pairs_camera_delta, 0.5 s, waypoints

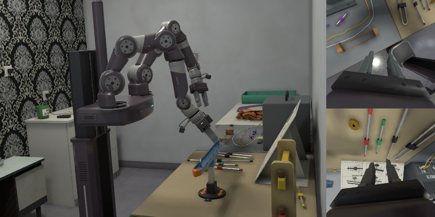R 233 141 1688, 64 76 8, 1 -11 99, 32. L 222 -24 2149, 21 95 -25, -84 5 -54, 40. Base. Camera 535, -6 -99 -16

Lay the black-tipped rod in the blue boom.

R: position x=+17 y=+47 z=+65 rotation rx=+2.6 ry=+14.2 rz=-3.9 | L: position x=+0 y=+0 z=+0 rotation rx=-0.1 ry=+0.0 rz=+0.0 | base forward=+0 left=+0 turn_left=+0.0
